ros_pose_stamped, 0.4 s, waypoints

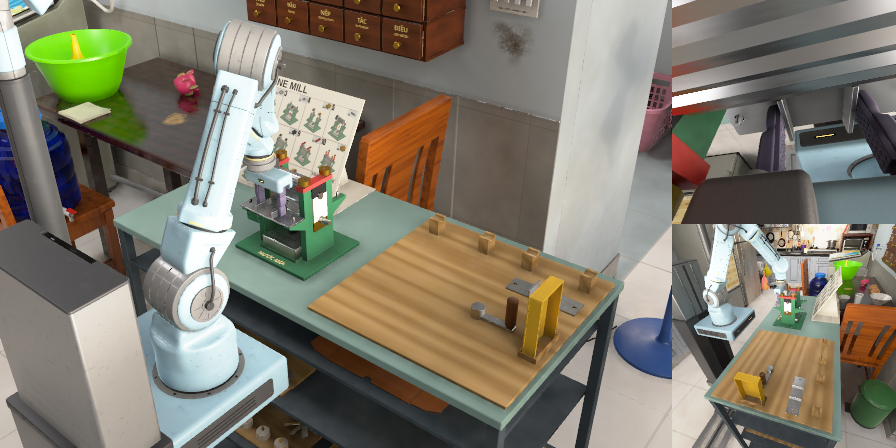R 422 184 143, 1 0 -100, -2 -100 0, 51. Base. Camera -562 -893 955, 64 57 -52, 65 -76 -3
pose: {position: {x: 0.4215, y: 0.1837, z: 0.1427}, orientation: {x: -1.000, y: 0.009, z: -0.004, w: 0.001}}
gripper: {position: 0.0512}
base: {forward: 0.0000, left: 0.0000, turn_left: 0.000}

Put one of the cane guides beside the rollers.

pose: {position: {x: 0.4215, y: 0.1837, z: 0.1429}, orientation: {x: -1.000, y: 0.010, z: -0.003, w: 0.001}}
gripper: {position: 0.0613}
base: {forward: 0.0000, left: 0.0002, turn_left: 0.000}
